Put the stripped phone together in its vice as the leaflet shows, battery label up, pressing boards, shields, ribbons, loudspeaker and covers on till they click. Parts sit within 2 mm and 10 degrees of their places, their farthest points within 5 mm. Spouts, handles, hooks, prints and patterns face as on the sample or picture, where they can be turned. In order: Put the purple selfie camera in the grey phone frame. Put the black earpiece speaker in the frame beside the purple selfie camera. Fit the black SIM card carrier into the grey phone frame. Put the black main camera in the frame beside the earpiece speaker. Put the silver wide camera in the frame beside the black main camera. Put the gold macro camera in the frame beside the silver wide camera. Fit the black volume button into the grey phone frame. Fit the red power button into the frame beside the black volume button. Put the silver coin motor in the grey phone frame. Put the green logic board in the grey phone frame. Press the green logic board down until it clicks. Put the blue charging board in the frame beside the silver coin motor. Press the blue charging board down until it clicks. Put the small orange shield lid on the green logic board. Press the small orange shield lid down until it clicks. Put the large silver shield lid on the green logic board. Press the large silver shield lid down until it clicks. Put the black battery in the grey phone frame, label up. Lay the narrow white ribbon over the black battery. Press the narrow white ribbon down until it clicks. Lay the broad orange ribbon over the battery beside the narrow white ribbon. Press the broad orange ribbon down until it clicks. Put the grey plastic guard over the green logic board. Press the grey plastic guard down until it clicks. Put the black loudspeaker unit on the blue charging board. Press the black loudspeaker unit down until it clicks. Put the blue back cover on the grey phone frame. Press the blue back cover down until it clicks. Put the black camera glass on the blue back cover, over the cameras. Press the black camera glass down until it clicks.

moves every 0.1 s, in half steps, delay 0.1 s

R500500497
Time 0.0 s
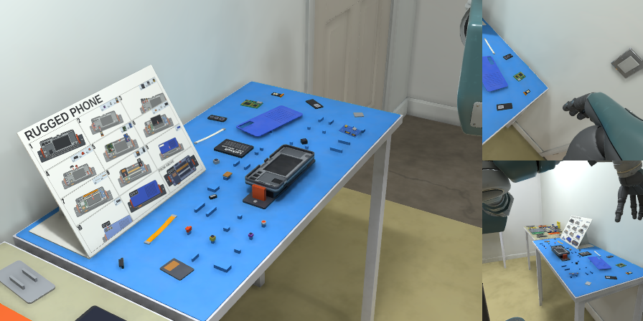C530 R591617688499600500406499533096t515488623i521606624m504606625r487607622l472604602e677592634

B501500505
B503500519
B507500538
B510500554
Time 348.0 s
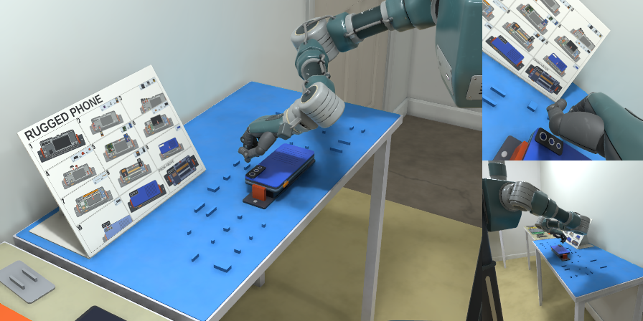C530 R505681558480597511420477555000t542569588i516563628m505550597r488551600l469555596e543637621

Rt490490496i500495499l503498487
Rt497497499i500498499r500500494l501500494
R502508499t498498498l500501496
R502518499i500499500
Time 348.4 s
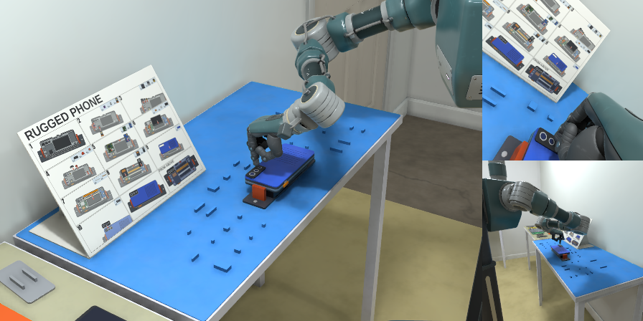C530 R505681558480597511420477555000t523546582i517549625m506544574r490540569l478538562e543637621

R502526499502500499500i500497499
R500524497i500498500
R502522499i500501500
R503528498i500502501
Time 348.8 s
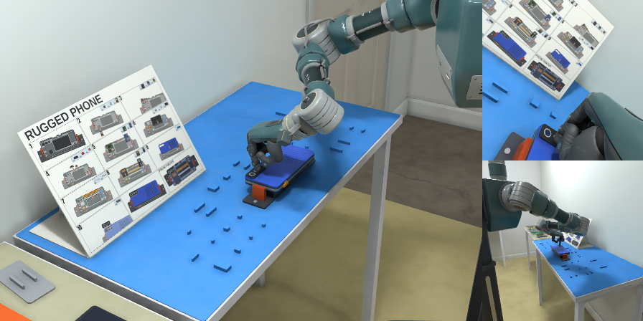C530 R505685558480597512420477555000t521544580i517546624m506544574r490540566l477539560e543639621

R503532500
R502536499
R502538499
hold
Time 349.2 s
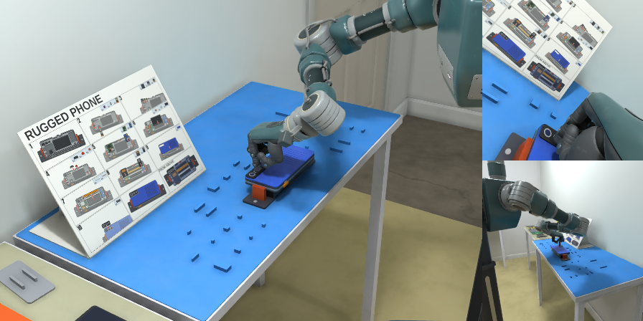C530 R505685558478597511421476556000t521544580i518546624m506544574r490540566l477539560e544640621

R502540499i499503501
Ri499504501
R502528499
R502508499
R500490500i499504502e494488502
R500476500i499505502e492482503
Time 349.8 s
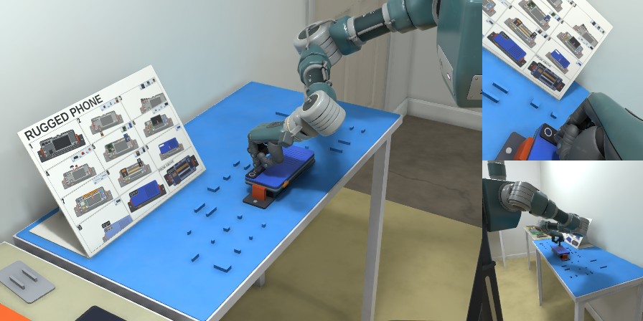C530 R505685558479597511420477555000t521544580i517547624m506544574r490540566l477539560e544640621

R502474499i500502501e494484502
Ri500498499
hold
R502500499
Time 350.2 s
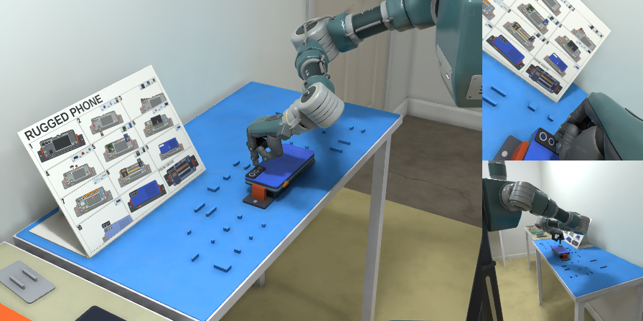C530 R505681558481597512420477555000t521544580i517549625m506544574r490540566l477539560e543637621

Ri500498500
hold
R502496499i500499500
R500470500497500495500i500501500e491478509
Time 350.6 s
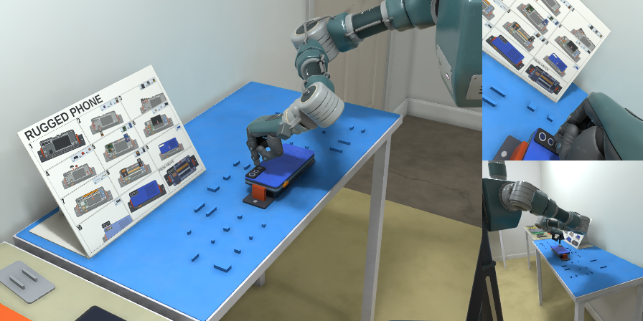C530 R505681558481597512420477555000t521544580i517547624m506544574r490540566l477539560e543637621

R500438500491500487500e482450515
R498410501487500482500e478428521
R498398501486500480500e479418519
R498406501487500482500i500502501e484416519
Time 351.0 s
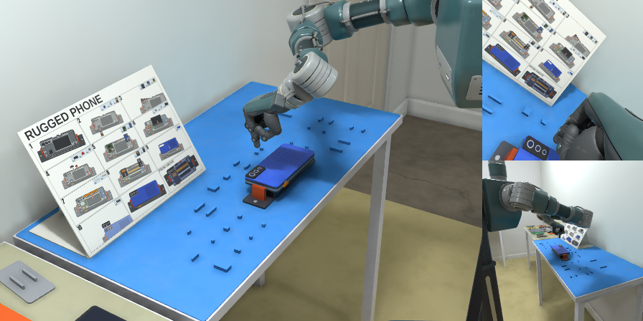C530 R505666558490599505418489556000t521544580i518546624m506544574r490540566l477539560e540628624

R502426499490498485500e489422515
R503460500494500492500e494450509
R502488499498500497500
hold
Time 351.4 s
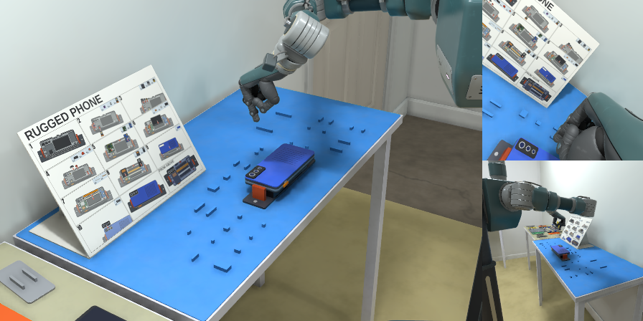C530 R505654558498600499417499556000t521544580i518547624m506544574r490540566l477539560e537613627

hold
Ri499501500
Rt499500508i499509502m500500504r500500501
Rt498492530i498528505m499503521r500498513l501498505
Rt495468542i499545502m498525542r498512541l501500526
Rt495449532i503547498m498548543r497544552l497525546
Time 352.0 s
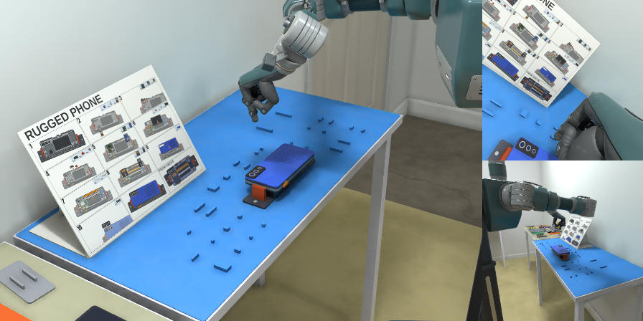C530 R505654558499600499417500556000t520544592i517556627m506543582r490539570l478538561e537613627

Rt497456513i503528497m499556526r497561538l493560537
Rt499473500i504519496m500538508r500548513l494557516
Rm500518500r501525500l498535496
Rr500512498l500515493
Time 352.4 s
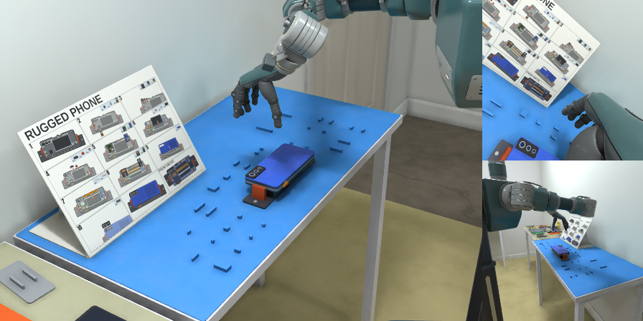C530 R505654558499600499417500556093t516492624i519600626m504600626r487595623l472589609e537613627

hold
Rm500501500
Rr500501500
hold
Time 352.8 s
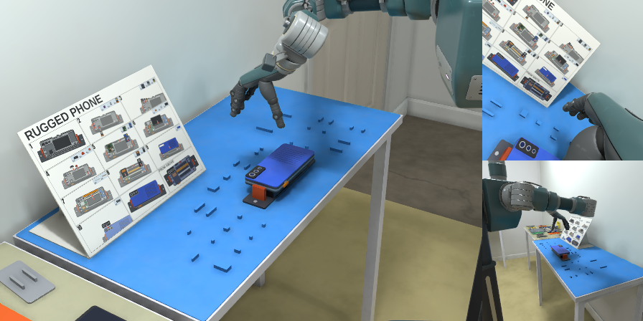C530 R505654558499600499417499556096t516488623i521605625m504606625r487606622l472601604e537613627

hold
hold
hold
hold
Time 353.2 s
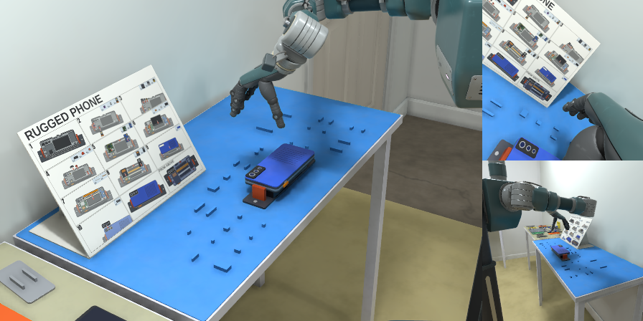C530 R505654558499600499417499556096t516488623i521605625m504606625r487607622l472602604e537613627

hold
hold
hold
hold
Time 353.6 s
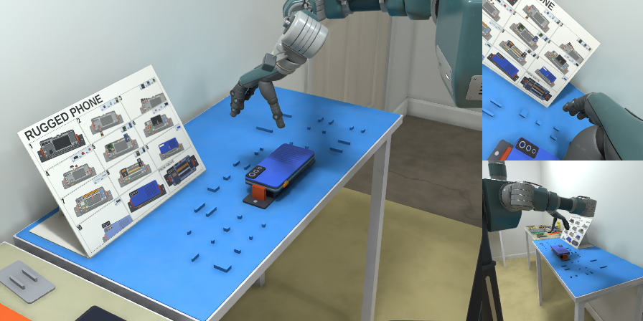C530 R505654558499600499417499556096t516488623i521605625m504606625r487607622l472602604e537613627

done
